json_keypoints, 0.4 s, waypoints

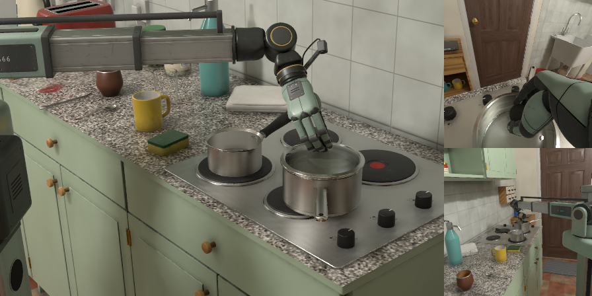R 48 -841 1042, -1 -43 -90, -100 1 0, 32, tips 15 24 124, 21 69 126, 4 72 125, -12 65 122. Camera -1401 -820 1672, 90 12 -41, 12 -99 -4
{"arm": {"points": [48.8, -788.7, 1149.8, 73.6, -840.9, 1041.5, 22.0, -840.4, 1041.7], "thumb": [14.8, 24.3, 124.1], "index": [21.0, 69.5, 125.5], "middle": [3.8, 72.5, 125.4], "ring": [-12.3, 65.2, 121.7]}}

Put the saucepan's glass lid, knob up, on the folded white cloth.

{"arm": {"points": [58.7, -787.4, 1179.8, 76.2, -839.6, 1071.6, 39.8, -839.2, 1071.7], "thumb": [17.0, 44.4, 118.4], "index": [20.3, 55.2, 121.9], "middle": [4.1, 65.4, 123.2]}}
